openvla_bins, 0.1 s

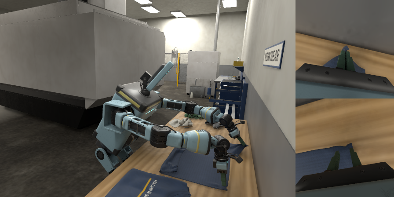R 398 431 986, 14 98 13, -41 17 -90, 32. L 692 327 1364, 57 82 -10, -41 18 -89, 3. Base. Camera 1449, 2 -98 -20

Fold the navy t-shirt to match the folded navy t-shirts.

129 130 128 128 128 128 100 128 128 128 128 128 128 0 128 128 128
